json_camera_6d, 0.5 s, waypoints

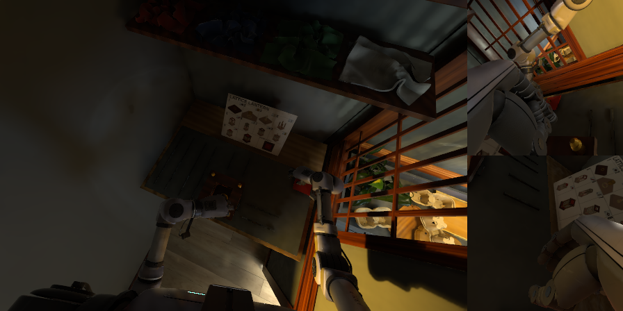R 337 133 892, 3 36 93, -70 -66 28, 30, tips 15 25 124, 23 70 125, 5 69 125, -11 40 66, -27 37 59. L -26 231 657, 35 35 87, -93 25 27, 0, tips 21 -44 80, 20 -47 125, 5 -44 74, -11 -40 66, -27 -37 60. Base. Camera 1023, 0 -36 -93
{"right": {"position": [0.337, 0.133, 0.892], "rotation": [-0.712, 0.662, -0.232, -0.701, -0.656, 0.279], "gripper": 0.030, "thumb": [0.015, 0.025, 0.124], "index": [0.023, 0.070, 0.125], "middle": [0.005, 0.069, 0.125], "ring": [-0.011, 0.040, 0.066], "little": [-0.027, 0.037, 0.059]}, "left": {"position": [-0.026, 0.231, 0.657], "rotation": [0.123, 0.902, -0.413, -0.929, 0.251, 0.271], "gripper": 0.000, "thumb": [0.021, -0.044, 0.080], "index": [0.020, -0.047, 0.125], "middle": [0.005, -0.044, 0.074], "ring": [-0.011, -0.040, 0.066], "little": [-0.027, -0.037, 0.060]}, "base": [0.000, 0.000, 0.000]}

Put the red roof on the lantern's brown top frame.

{"right": {"position": [0.417, 0.153, 0.944], "rotation": [-0.970, 0.215, 0.112, -0.161, -0.916, 0.367], "gripper": 0.030, "thumb": [0.014, 0.024, 0.124], "index": [0.023, 0.068, 0.125], "middle": [0.005, 0.070, 0.125], "ring": [-0.011, 0.040, 0.066], "little": [-0.027, 0.038, 0.060]}, "left": {"position": [-0.026, 0.231, 0.657], "rotation": [0.123, 0.899, -0.420, -0.931, 0.252, 0.265], "gripper": 0.000, "thumb": [0.021, -0.044, 0.080], "index": [0.020, -0.048, 0.125], "middle": [0.005, -0.043, 0.075], "ring": [-0.011, -0.040, 0.066], "little": [-0.027, -0.037, 0.060]}, "base": [0.000, 0.000, 0.000]}
